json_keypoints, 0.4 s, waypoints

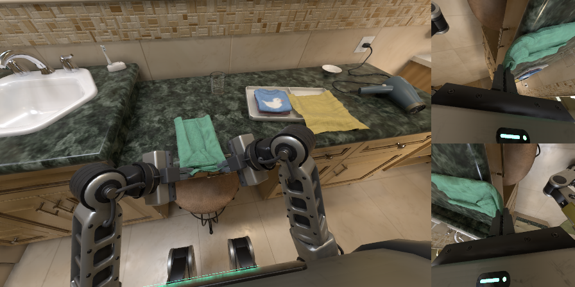R 331 -62 61, 33 51 -80, -86 -18 -47, 3. L 327 35 60, 41 -59 -70, 87 3 49, 3. Base. Head -8 50. Camera 116 -11 430, 64 -9 -77, -14 -99 0
{"right": {"points": [291.5, -122.9, 156.9, 341.0, -59.5, 67.0, 320.8, -63.8, 55.9]}, "left": {"points": [278.4, 105.6, 143.9, 337.1, 34.9, 65.8, 317.0, 34.2, 54.7]}, "base": [0.0, 0.0, 0.000], "head": [-0.139, 0.873]}

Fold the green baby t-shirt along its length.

{"right": {"points": [306.7, -121.1, 184.6, 337.9, -59.7, 85.8, 319.3, -63.5, 79.5]}, "left": {"points": [291.2, 107.0, 170.4, 336.6, 34.6, 85.3, 313.0, 33.6, 77.2]}, "base": [0.0, -0.1, 0.000], "head": [-0.140, 0.875]}
